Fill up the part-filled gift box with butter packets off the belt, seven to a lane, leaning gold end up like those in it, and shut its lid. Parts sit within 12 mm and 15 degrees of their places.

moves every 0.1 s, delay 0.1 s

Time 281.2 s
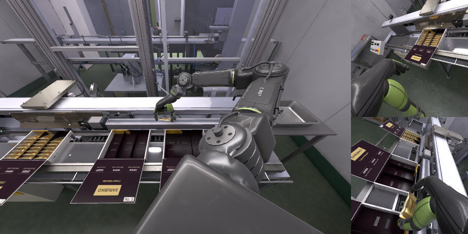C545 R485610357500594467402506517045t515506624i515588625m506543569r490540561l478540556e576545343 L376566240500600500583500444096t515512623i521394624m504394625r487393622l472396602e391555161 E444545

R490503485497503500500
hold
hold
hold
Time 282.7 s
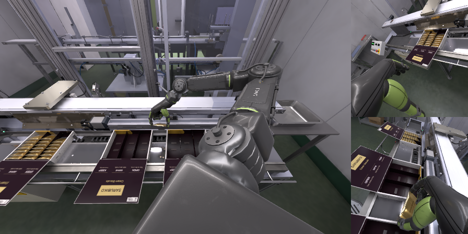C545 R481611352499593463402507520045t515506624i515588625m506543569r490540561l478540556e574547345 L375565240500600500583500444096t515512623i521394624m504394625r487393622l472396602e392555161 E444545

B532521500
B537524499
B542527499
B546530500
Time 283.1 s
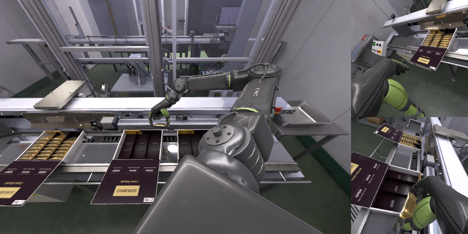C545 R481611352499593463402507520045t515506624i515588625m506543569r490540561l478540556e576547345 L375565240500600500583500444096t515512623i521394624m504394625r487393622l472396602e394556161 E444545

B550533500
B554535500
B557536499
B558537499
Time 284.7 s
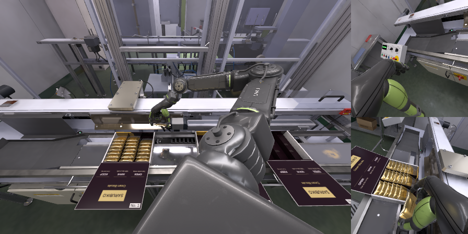C545 R481611352500593463402507520045t515506624i515588625m506543569r490540561l478540556e577547345 L376566240500600500583500444096t515512623i521394624m504394625r487393622l472396602e395555161 E444545

B530519499
B525516500
B519512500
B513508500
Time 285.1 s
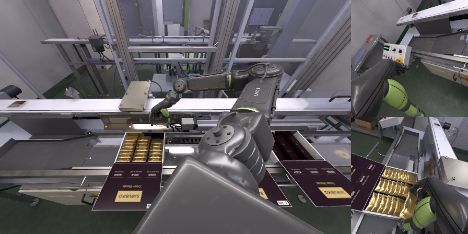C545 R482611352500593463402507520045t515506624i515588625m506543569r490540561l478540556e575547344 L376566240500600500583499444096t515512623i521394624m504394625r487393622l472396602e392555161 E444545

B507504500
hold
hold
hold
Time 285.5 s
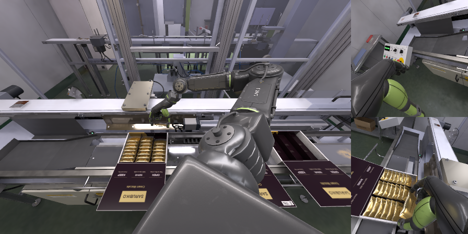C545 R481611352499593463402507520045t515506624i515588625m506543569r490540561l478540556e575547344 L376566240500600500583500444096t515512623i521394624m504394625r487393622l472396602e392555161 E444545

hold
hold
hold
hold
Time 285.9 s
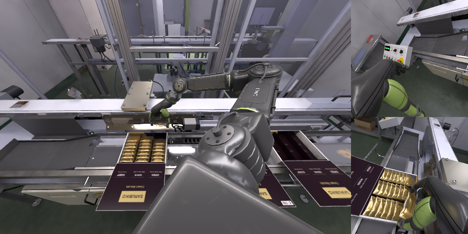C545 R481612352499593463402507520045t515506624i515588625m506543569r490540561l478540556e574547345 L376566240500600500583500444096t515512623i521394624m504394625r487393622l472396602e391555161 E444545

hold
R498509505498496502500
R494523511495491504500
R493539509491488505500
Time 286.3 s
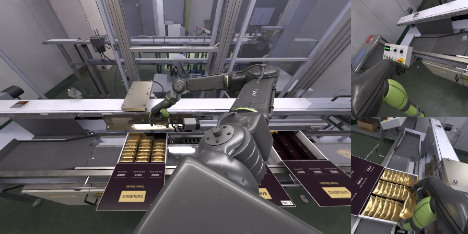C545 R481613353499593462402506518045t515506624i515588625m506543569r490540561l478540556e573548346 L376566240500600500583500444096t515512623i521394624m504394625r487393622l472396602e391555161 E444545

R495549503488488506500
R498545497490491505500
R500532493493495503500
R501515493
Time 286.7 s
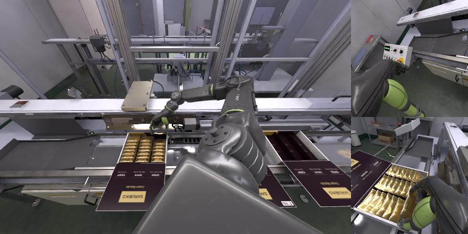C545 R478631355499586448400500501045t515506624i515588625m506543569r490540561l478540556e563560351 L376566240500600500583500444096t515512623i521394624m504394625r487393622l472396602e392555160 E444545

hold
R500499499
R500499500
R500500500
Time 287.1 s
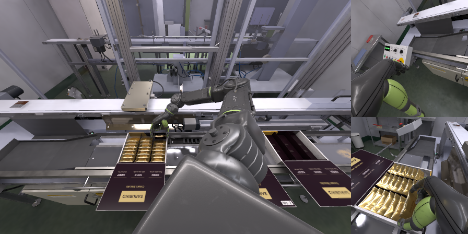C545 R478636353499584446400499499045t515506624i515588625m506543569r490540561l478540556e561563352 L376566240500600500583500444096t515512623i521394624m504394625r487393622l472396602e391555161 E444545

R500504500500500501500
R499510500
R500512499
R500511498
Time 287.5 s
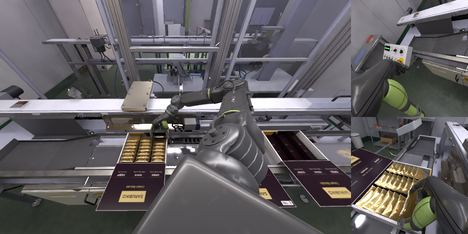C545 R478639354499584446400498499045t515506624i515588625m506543569r490540561l478540556e560564352 L376566240500600500583500444096t515512623i521394624m504394625r487393622l472396602e391555161 E444545

R501507499
R500503499t500503500i501497500r500501499
Rt498501500i500499500r500501500
Rt499499500i500501500r500499500
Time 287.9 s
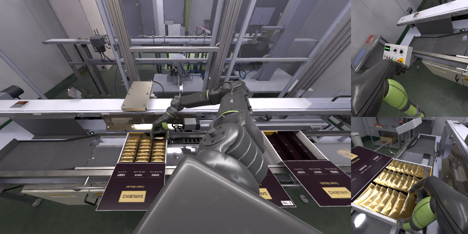C545 R478641354499584446400498499045t516506624i515588625m506543569r490540561l478540556e559566352 L376566240500600500583500444096t515512623i521394624m504394625r487393622l472396602e391555161 E444545

Rt498497500i499503500r500499500
Rt499496500i500504500
Rt498496500
R501499499
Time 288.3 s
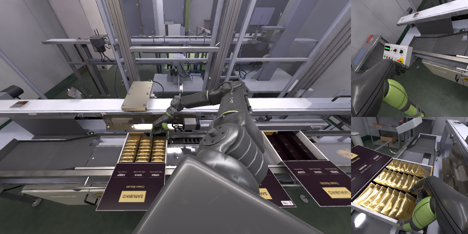C545 R478642354499584446400498499050t516503624i515592625m506543569r490540561l478540556e559566352 L376566240500600500583500444096t515512623i521394624m504394625r487393622l472396602e392555161 E444545

hold
R501499499t499497500
R501494499
R501487500500501500500
R500478506500503497500m500500501r500500501l500500501
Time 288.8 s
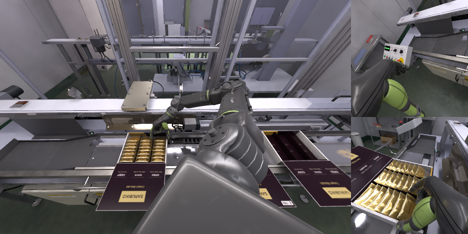C545 R478640354499584446400498499053t515500624i515593625m506543569r490540561l478540556e559566352 L376566240500600500583500444096t515512623i521394624m504394625r487393622l472396602e392555161 E444545

R500472513501506495500t500501500m500500503r500500502l500500502
R499473514506507495500m500500504l501499502
R500478513510507495500m500500504r500500502l501499502
R500486507508505497500r500500502l501500502
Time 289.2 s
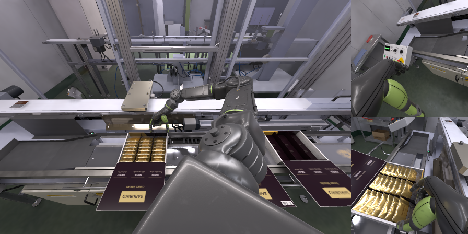C545 R478630359500587451400505508052t515501624i515593625m506543572r490540563l478539557e562561351 L376566240500600500583500444096t515512623i521394624m504394625r487393622l472396602e391555161 E444545

R500494502r500500502
Rr500500502
hold
hold
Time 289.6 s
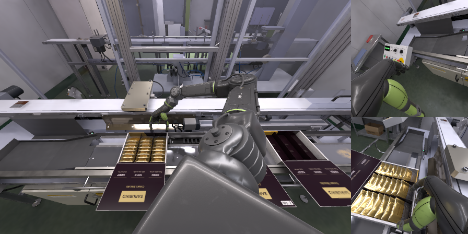C545 R478628361500589455401506512052t515501624i515593625m506543574r490540566l479539559e564558351 L376566240500600500583500444096t515512623i521394624m504394625r487393622l472396602e391555161 E444545

hold
R501499498
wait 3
Lm500501500
Li498500500m500515500r500508501l500501501
Li496500500m500547485r500538496l502520507
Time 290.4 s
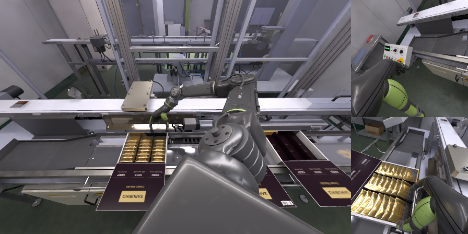C545 R478628360500589455401506511052t515501624i515593625m506543574r490540566l479539559e564558351 L376566240500600500583500444096t515512623i521394624m504394625r487393622l472396602e391555161 E444545

Li495500500m501555465r502563471l505552498
Lm502541453r502553450l507562471
Li498500500m502517465r502526452l505541452
Lr501504474
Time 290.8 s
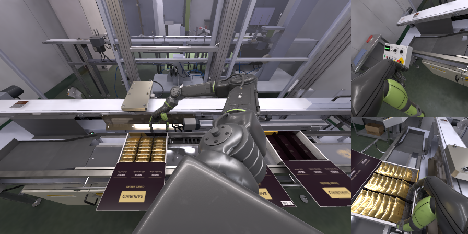C545 R478628360500589455401506511052t515501624i515593625m506543574r490540566l479539559e564558351 L376566240500600500583500444073t515512623i516395624m505452592r489456594l477449599e391555161 E444545

Lm501501495l500499483
Lr500500497
R503495499502501500500 L502505501503502499500t500489501i500511501m500500499r500500498l500499498
R507488500505504499500 L505514504508504497500
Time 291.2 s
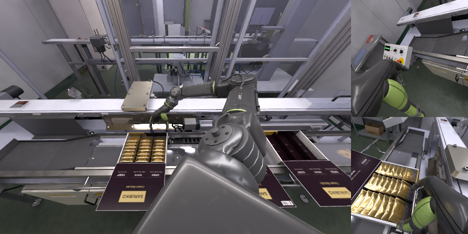C545 R478628360500589455401506511052t515501624i515593625m506543574r490540566l479539559e564558351 L376566240500600500583500444072t515512623i515395624m507456575r490460567l478461561e391555161 E444545

R512479502509509497500 L509526508514508495500t500486501i500513501
R518470503512513495500 L513537513520512493500t500495501i500505501
R525468506513515495500 L516545516523514491500t500483501i500517501m500500498r500500498l501500498
R533472510512516496500 L516547517525514491500t500495500i500504500m500500499r500500499l501500500
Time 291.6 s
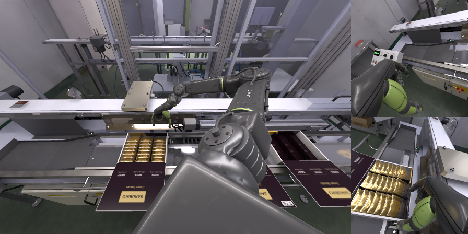C545 R483621362500594466403508524052t515501624i515593625m506543574r490540566l479539559e572550346 L379577245508598518576505435051t515498625i515409626m506456574r490460566l478461560e397562151 E444545

R539476514510517496500e527468471 L517548518526514490500t501484499i501515499m500500498r500500498l501500498
R542481516508517496500e524472470 L517547518525514490500t500505499i500494499m500500501r500500501l500500501
R540485516507516497500e520476471 L514545517524513491500
R535487514505514497500e515479475 L511540516521511493500
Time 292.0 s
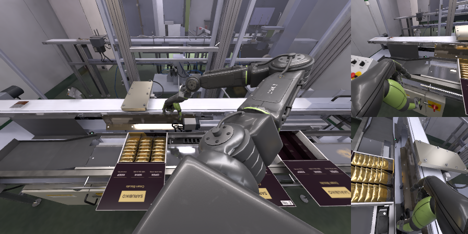C545 R499610368499598481413508549052t515501624i515593625m506543574r490540566l479539559e583536335 L388596255529583547563520425032t516486625i516421626m506456573r490460565l479461558e406569140 E444545

R531488513504512497500e511481478 L509537514519509494500e512547510
R527489511504510498500 L510539516519510493500e524572520
R523491509504509498500 L512544517521512492500e536585534
R516494506503506499500 L515547519523513492500e540580547
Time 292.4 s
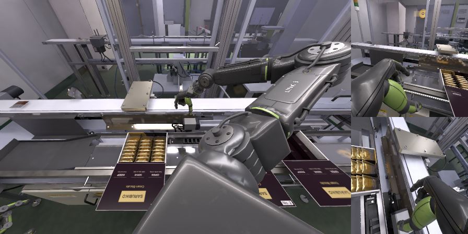C545 R513605374499599489424507565052t515501624i515593625m506543574r490540566l479539559e588527324 L393613262546563563553537424045t515494624i515412625m506456574r490460566l479461560e412590145 E444545

L518548522524513492500e537565556
L525542528519510494500
R499499500 L532533532511506496500
L532524529505503498500
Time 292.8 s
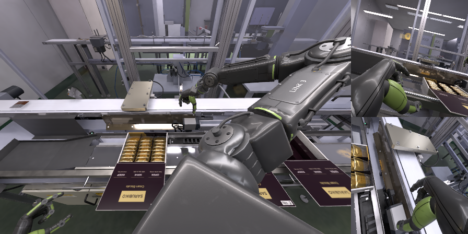C545 R517604376499600491428506569052t515501624i515593625m506543574r490540566l479539559e589525321 L402631272564535569546555430045t515494624i515412625m506456574r490460566l479461560e427618167 E444545

L527516523
L516508513500500501500
L506502505
hold
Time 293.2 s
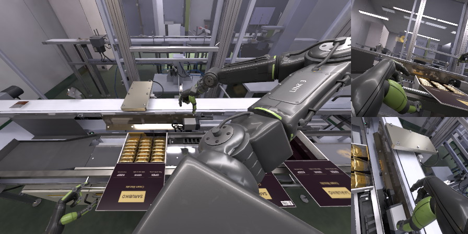C545 R517604376499600491428506569052t515501624i515593625m506543574r490540566l479539559e589525321 L413639282566530569545557431045t515494624i515412625m506456574r490460566l479461560e433624176 E444545

hold
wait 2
R499499500
R498499500 L499499499
hold
